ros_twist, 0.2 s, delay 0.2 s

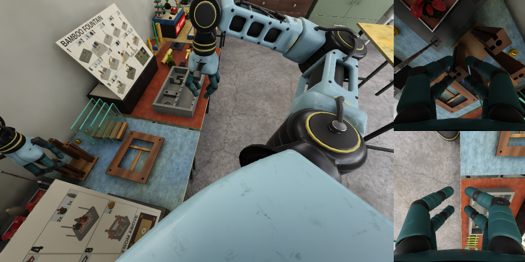R 387 -312 302, 0 0 -100, 81 59 0, 17, tips 19 -17 131, 19 16 131, -19 16 131, -19 -17 131. L 568 207 156, 0 0 -100, 99 -12 0, 17, tips 19 17 131, 19 -16 131, -19 -17 131, -19 16 131. Base. Head -41 57. Camera 108 -47 639, 41 -36 -84, -65 -76 0

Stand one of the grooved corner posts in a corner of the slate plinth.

right_twist: {linear: {x: 0.000, y: 0.000, z: 0.000}, angular: {x: 0.00, y: 0.00, z: 0.00}}
right_gripper: {position: 0.017}
right_thumb: {thumb_x: 0.000, thumb_y: 0.000, thumb_z: 0.000}
right_index: {index_x: 0.000, index_y: 0.000, index_z: 0.000}
right_middle: {middle_x: 0.000, middle_y: 0.000, middle_z: 0.000}
right_ring: {ring_x: 0.000, ring_y: 0.000, ring_z: 0.000}
left_twist: {linear: {x: -0.001, y: -0.001, z: -0.025}, angular: {x: 0.00, y: 0.00, z: 0.00}}
left_gripper: {position: 0.017}
left_thumb: {thumb_x: 0.000, thumb_y: 0.000, thumb_z: 0.000}
left_index: {index_x: 0.000, index_y: 0.000, index_z: 0.000}
left_middle: {middle_x: 0.000, middle_y: 0.000, middle_z: 0.000}
left_ring: {ring_x: 0.000, ring_y: 0.000, ring_z: 0.000}
cmd_vel: {linear: {x: 0.000, y: 0.000}, angular: {z: 0.00}}
head: {pan: 0.00, tilt: 0.00}
